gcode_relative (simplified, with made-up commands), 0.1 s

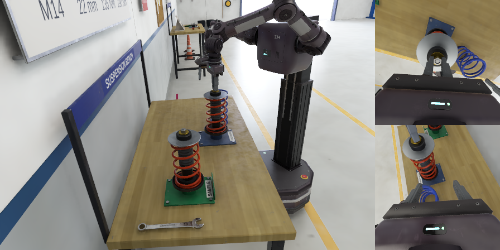R 472 -160 300, 47 52 -71, 74 -67 0, 80. L 544 15 303, -1 0 -100, -28 -96 0, 18. Base. Camera 1259 1022 730, -42 -78 -46, -86 50 -7

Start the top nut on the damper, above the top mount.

T2 G91 G1 X0.0 Y0.0 Z0.0 A0.2 B-0.1 C-11.5 S0.0
